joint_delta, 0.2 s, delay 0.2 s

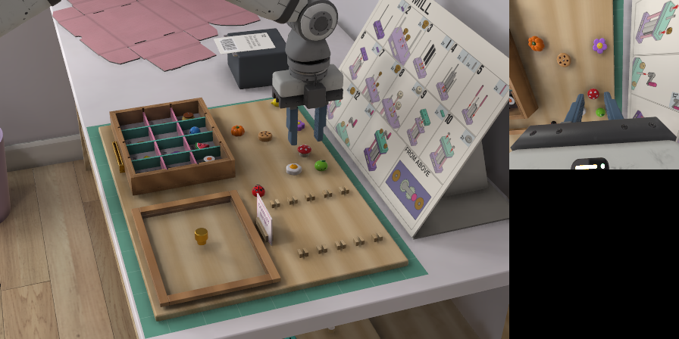R joints -4 58 63 0 59 -84, 752 45 52, -1 0 -100, 100 -4 -1, 37. Torso joints 488. Base. Camera 281 -1076 795, 26 79 -56, 95 -32 -1

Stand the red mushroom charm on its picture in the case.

R501514504500481494500 B500500500
